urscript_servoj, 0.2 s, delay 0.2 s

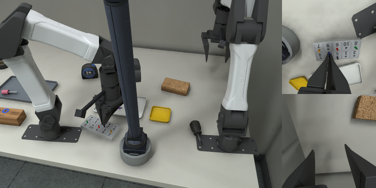R joints 0 25 74 81 89 1, 397 -295 122, -1 1 -100, 1 100 1, 75. L joints 77 -10 128 62 90 38, 75 114 57, 0 0 -100, 62 78 0, 3. Camera -466 -58 647, 76 7 -64, 8 -100 0
servoj([0.0059, 0.4324, 1.2955, 1.4187, 1.5571, 0.0115]) # right
rq_move(0) # right
servoj([1.3437, -0.1689, 2.2364, 1.0778, 1.5732, 0.6714]) # left
rq_move(244) # left

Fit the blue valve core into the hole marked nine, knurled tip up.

servoj([1.3498, -0.1621, 2.2441, 1.0626, 1.5732, 0.6744]) # left
rq_move(255) # left
